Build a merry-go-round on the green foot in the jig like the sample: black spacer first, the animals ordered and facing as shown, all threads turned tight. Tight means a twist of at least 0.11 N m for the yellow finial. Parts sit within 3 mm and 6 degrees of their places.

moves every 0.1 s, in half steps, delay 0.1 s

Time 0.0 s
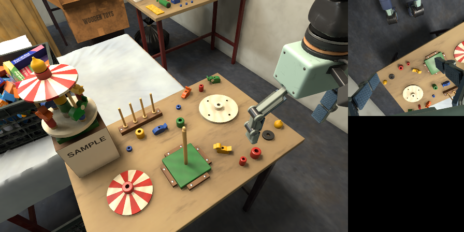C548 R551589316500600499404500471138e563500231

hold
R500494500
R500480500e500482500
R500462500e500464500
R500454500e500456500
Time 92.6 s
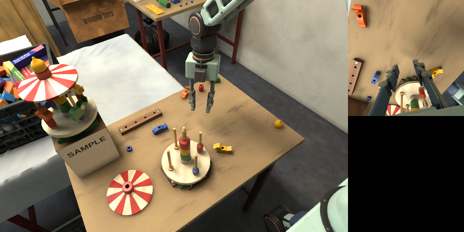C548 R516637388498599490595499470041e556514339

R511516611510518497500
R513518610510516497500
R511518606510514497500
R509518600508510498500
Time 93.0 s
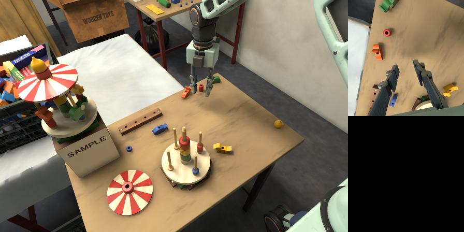C548 R518641411500600496590498457041e553527349

R509518591506506499500
R506516570
R504512544503502501500
R501506522
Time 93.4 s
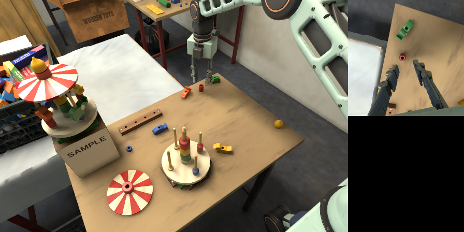C548 R520644430500600498588499453041e553541356

hold
hold
hold
hold
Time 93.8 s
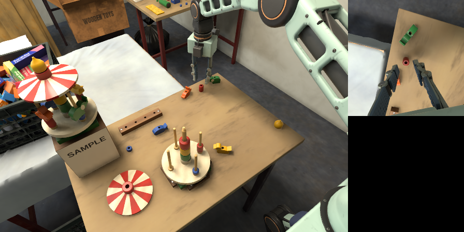C548 R520645430500600499588499453041e553541356

R500510500
R500522500
R500532500
R500534500
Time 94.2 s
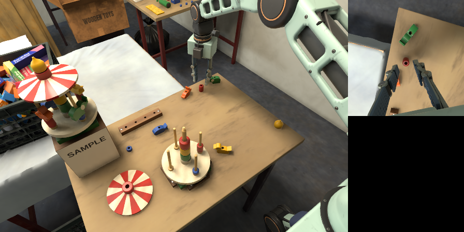C548 R520648430500600499588499453041e552543357

R500530500
R500522500
R498512501
R500510500500500500473
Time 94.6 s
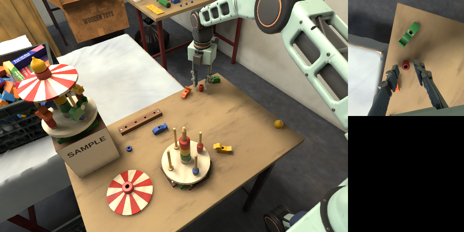C548 R520653430500600499588499453041e552546358

hold
R500504500
hold
hold
